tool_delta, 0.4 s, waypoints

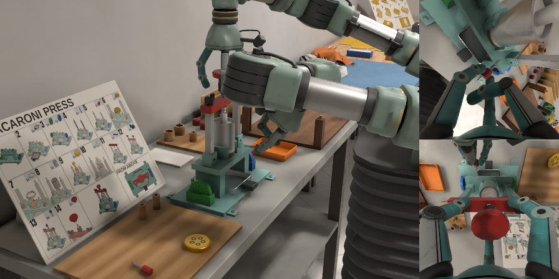R 34 345 1230, -1 100 -1, -86 -1 -51, 78, tips 0 -47 147, 40 23 146, -41 24 146. L 126 494 1222, -51 81 31, -69 -59 42, 24, tips 0 -29 102, 14 -7 151, -14 -6 149. Base. Camera 620, 0 37 93, 100 0 0

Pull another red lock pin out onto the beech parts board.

R501501500500500500501t500500500i500500500m500500500 L653497495502496506485t500500500i493501497m507501498 B500500500
